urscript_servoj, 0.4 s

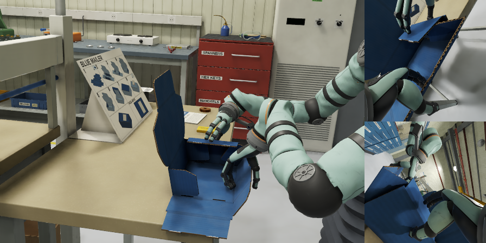R joints 27 37 -19 98 116 -57 -63, 511 -113 878, 40 52 -75, 4 81 58, 60, tips 13 3 104, 18 75 105, 3 76 105. L joints 53 28 -60 113 68 -119 105, 412 25 820, -17 10 -98, -96 21 19, 45, tips 13 -10 105, 17 -66 105, 3 -69 105. Torso joints 230. Base. Camera 427 947 1255, 15 -94 -29, -98 -17 4
servoj([0.4760, 0.6520, -0.3262, 1.7017, 2.0170, -0.9923, -1.0960]) # right
rq_move(65) # right
set_thumb([0.013, 0.003, 0.104]) # right
set_index([0.018, 0.075, 0.105]) # right
set_middle([0.003, 0.076, 0.105]) # right
servoj([0.9254, 0.4820, -1.0416, 1.9809, 1.1952, -2.0810, 1.8405]) # left
rq_move(113) # left
set_thumb([0.013, -0.010, 0.105]) # left
set_index([0.017, -0.066, 0.105]) # left
set_middle([0.003, -0.069, 0.105]) # left
set_torso([0.230])
set_base([0.000, 0.000, 0.0000])

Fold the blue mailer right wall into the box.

servoj([0.5016, 0.6649, -0.3502, 1.6902, 1.9825, -1.0042, -1.0862]) # right
rq_move(77) # right
set_index([0.018, 0.068, 0.106]) # right
servoj([0.9668, 0.4534, -1.0150, 1.8629, 1.2805, -2.0597, 1.7729]) # left
rq_move(148) # left
set_thumb([0.013, -0.020, 0.103]) # left
set_index([0.017, -0.059, 0.105]) # left
set_middle([0.003, -0.063, 0.105]) # left
